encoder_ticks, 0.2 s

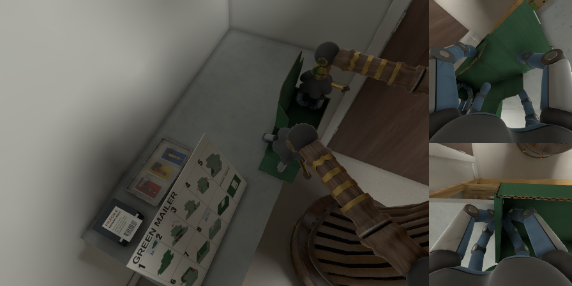R joints -7 4 -6 83 -4 -86 -50, 559 -157 20, 3 -7 -100, 45 89 -5, 9, tips 0 -16 174, 13 3 173, 3 12 172, -12 -5 172. L joints -45 -18 27 104 21 -69 -55, 476 110 57, 24 -31 -92, -27 89 -37, 92, tips 0 62 179, 80 0 178, 0 -49 179, -83 0 179. Torso joints 654. Base. Camera 274 614 972, 40 -31 -86, -70 -71 -7
1971,2092,1980,2989,2005,1074,1476,9,0,-16,174,13,3,173,3,12,172,-12,-5,172,1535,1841,2351,3230,2292,1268,1420,92,0,62,179,80,0,178,0,-49,179,-83,0,179,654,0,0,2048

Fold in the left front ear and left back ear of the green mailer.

1969,2093,1978,2972,2004,1087,1482,0,0,1,163,-12,0,155,0,-10,156,10,0,156,1535,1843,2351,3227,2292,1268,1419,71,0,50,178,80,0,179,0,-37,179,-83,0,179,654,0,0,2048
